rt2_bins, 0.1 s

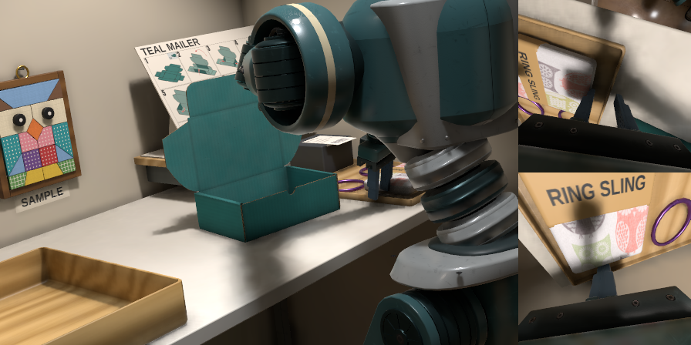R 495 -391 821, 34 -19 -92, 89 38 25, 0. L 434 -173 810, 30 -5 -95, -33 93 -15, 36. Base. Camera -954 792 1273, 87 -43 -23, -47 -88 -12

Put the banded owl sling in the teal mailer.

0 129 138 139 129 130 125 255 130 139 140 129 127 127 162 128 128 128
